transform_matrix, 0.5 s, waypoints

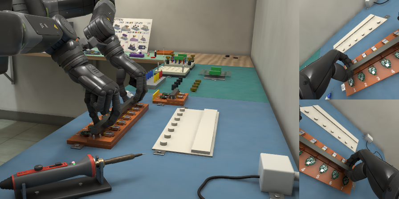R 456 -30 824, 0 0 -100, 100 -1 0, 10, tips 14 33 124, 23 58 125, 5 58 125, -10 42 56, -22 41 51. L 460 190 824, 0 0 -100, -100 1 0, 10, tips 15 -33 124, 24 -58 125, 8 -58 125, -10 -43 56, -22 -41 51. Base. Camera 726 -719 1066, -22 94 -25, 97 23 3
right matrix: 0.012 1.000 0.001 0.456 1.000 -0.012 0.000 -0.030 0.000 0.001 -1.000 0.824; gripper: 0.010; thumb: 0.014 0.033 0.124; index: 0.023 0.058 0.125; middle: 0.005 0.058 0.125; ring: -0.010 0.042 0.056; little: -0.022 0.041 0.051
left matrix: -0.011 -1.000 0.000 0.460 -1.000 0.011 -0.002 0.190 0.002 0.000 -1.000 0.824; gripper: 0.010; thumb: 0.015 -0.033 0.124; index: 0.024 -0.058 0.125; middle: 0.008 -0.058 0.125; ring: -0.010 -0.043 0.056; little: -0.022 -0.041 0.051
base: 0.000 0.000 0.000

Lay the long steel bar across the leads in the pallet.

right matrix: 0.002 1.000 0.001 0.456 1.000 -0.002 0.002 -0.030 0.002 0.001 -1.000 0.816; gripper: 0.000; thumb: 0.018 0.059 0.113; index: 0.021 0.043 0.119; middle: 0.005 0.047 0.119; little: -0.021 0.041 0.051
left matrix: -0.004 -1.000 -0.003 0.459 -1.000 0.004 -0.002 0.190 0.002 0.003 -1.000 0.816; gripper: 0.000; thumb: 0.018 -0.059 0.113; index: 0.022 -0.046 0.120; middle: 0.006 -0.043 0.117; little: -0.021 -0.041 0.052
